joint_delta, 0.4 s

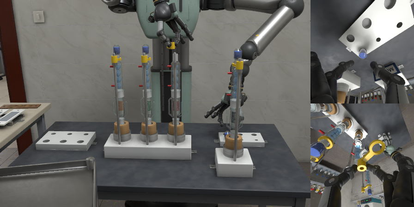R joints 118 20 -96 112 -69 11 48, 489 37 438, 22 26 -94, -76 66 0, 17, tips 0 -19 144, 23 84 142, 0 15 146, -23 85 142. L joints 83 60 -123 113 -38 -18 -2, 444 262 88, 19 -19 -96, 71 70 0, 39, tips 0 29 145, 23 -103 129, 0 -28 146, -23 -102 129. Torso joints 794. Base. Camera 1784 99 611, -95 -10 -31, -9 100 -3

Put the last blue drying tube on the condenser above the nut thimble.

R520453477345490546447485t500503499i500505497m500495499r500504498 L501500500501499499501501t500500500i500501501m500500500r500500500 B500500500
